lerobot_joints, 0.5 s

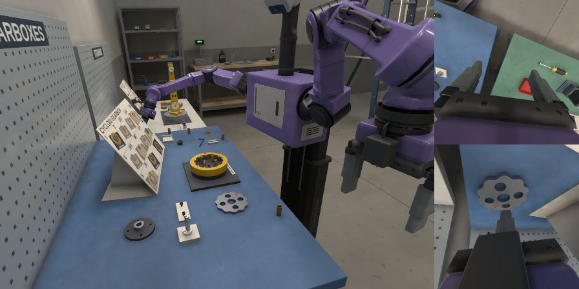R joints 128 78 38 82 99 54 -41, 574 -524 60, 50 17 -85, -32 95 0, 0. L joints 154 10 -59 82 45 -91 -35, 370 611 269, 0 0 -100, 0 100 0, 94. Torso joints 720. Base. Camera 725 785 514, -38 -83 -41, -90 43 -3
{"right_j1.pos": 127.7, "right_j2.pos": 78.3, "right_j3.pos": 37.7, "right_j4.pos": 82.0, "right_j5.pos": 99.2, "right_j6.pos": 54.3, "right_j7.pos": -41.1, "right_grip.pos": 0, "left_j1.pos": 153.7, "left_j2.pos": 10.0, "left_j3.pos": -59.0, "left_j4.pos": 82.1, "left_j5.pos": 44.9, "left_j6.pos": -91.0, "left_j7.pos": -35.4, "left_grip.pos": 100, "t1.pos": 719.6, "forward.pos": 0.0, "left.pos": 0.0, "turn_left.pos": 0.0}

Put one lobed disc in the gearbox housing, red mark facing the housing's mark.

{"right_j1.pos": 120.9, "right_j2.pos": 76.6, "right_j3.pos": 38.0, "right_j4.pos": 80.2, "right_j5.pos": 105.4, "right_j6.pos": 47.1, "right_j7.pos": -42.6, "right_grip.pos": 0, "left_j1.pos": 153.7, "left_j2.pos": 10.1, "left_j3.pos": -59.1, "left_j4.pos": 82.1, "left_j5.pos": 44.9, "left_j6.pos": -90.9, "left_j7.pos": -35.4, "left_grip.pos": 100, "t1.pos": 719.6, "forward.pos": -0.2, "left.pos": 0.0, "turn_left.pos": 0.0}
